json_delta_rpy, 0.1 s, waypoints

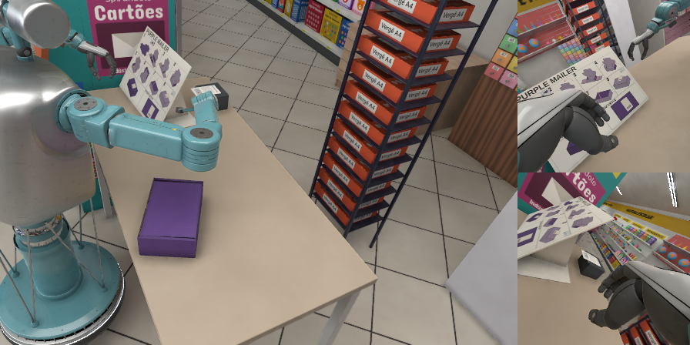R 552 -294 135, 30 15 -94, 86 39 33, 34, tips 15 22 124, 21 71 126, 4 71 125. L 482 153 163, -8 -33 -94, -77 62 -15, 30, tips 15 -25 125, 21 -69 126, 4 -69 126. Base. Camera -433 -978 897, 70 32 -64, 50 -85 13

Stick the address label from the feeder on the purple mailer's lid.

{"right": {"position": {"x": 23.6, "y": 31.2, "z": -9.6}, "rotation": {"roll": 3.1, "pitch": -3.2, "yaw": 5.9}, "thumb": {"thumb_x": 0.2, "thumb_y": -0.2, "thumb_z": 0.0}, "index": {"index_x": 0.0, "index_y": -0.4, "index_z": -0.7}, "middle": {"middle_x": 0.0, "middle_y": 0.5, "middle_z": 0.1}}, "left": {"position": {"x": 0.3, "y": 0.0, "z": -0.2}, "rotation": {"roll": -0.1, "pitch": 0.3, "yaw": 0.1}, "thumb": {"thumb_x": 0.2, "thumb_y": 0.0, "thumb_z": 0.1}, "index": {"index_x": 0.0, "index_y": -0.2, "index_z": 0.0}, "middle": {"middle_x": 0.0, "middle_y": -0.2, "middle_z": 0.1}}}
